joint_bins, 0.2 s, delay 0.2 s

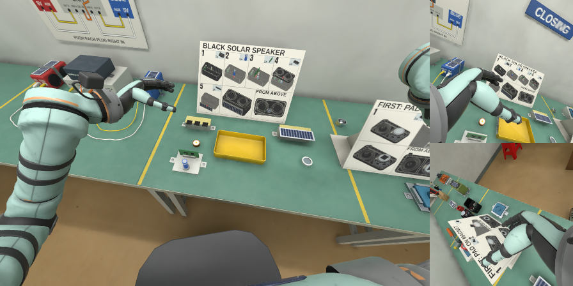R joints -34 104 45 119 121 -143 -73, 343 -578 299, 50 -78 -38, -75 -17 -64, 53, tips 13 -5 105, 13 84 106, 5 36 62. L joints 41 34 -13 132 74 -83 118, 458 42 306, 3 -93 -36, -99 -7 8, 77, tips 13 6 104, 20 -84 105, 5 -84 105. Torso joints 237. Base. Head -8 47. Camera 138 -13 552, 57 -10 -81, -15 -99 2

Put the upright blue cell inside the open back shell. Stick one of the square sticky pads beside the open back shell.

132 123 128 117 129 139 133 107 128 140 130 128 116 130 128 128 126 125 129 129 124 133 136 106 221 128 127 128 128 130 128 128 129 128 128 128 128 128 128 128
